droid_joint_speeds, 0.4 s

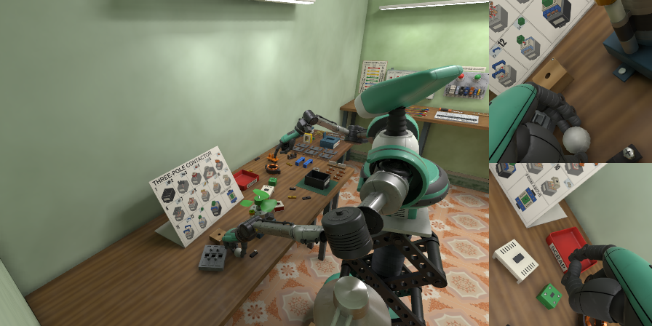R joints 56 52 -37 122 57 -86 31, 492 -168 999, 0 -1 -100, 94 34 0, 0, tips 33 78 94, 29 110 121, 5 40 64, -10 37 58, -22 37 55. L joints 104 78 -123 100 88 -27 -2, 506 362 817, 0 -1 -100, -92 39 0, 29, tips 14 -23 125, 24 -67 126, 6 -67 125, -10 -43 56, -22 -42 51. Torso joints 242. Base. Camera 112 1028 1578, 42 -79 -44, -89 -45 -4

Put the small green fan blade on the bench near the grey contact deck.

[0.00, 0.00, 0.00, 0.00, 0.00, 0.00, 0.00, 1.00, 0.000, 0.000, 0.000, 0.000, 0.000, 0.000, 0.000, 0.000, 0.000, 0.000, 0.000, 0.000, 0.000, 0.000, 0.000, 0.00, 0.00, 0.00, -0.01, 0.01, 0.00, -0.01, 0.47, 0.002, 0.021, 0.000, 0.000, -0.029, 0.000, 0.000, -0.027, 0.000, 0.001, 0.005, 0.017, 0.001, 0.006, 0.017, 0.000, 0.000, 0.000, 0.000]
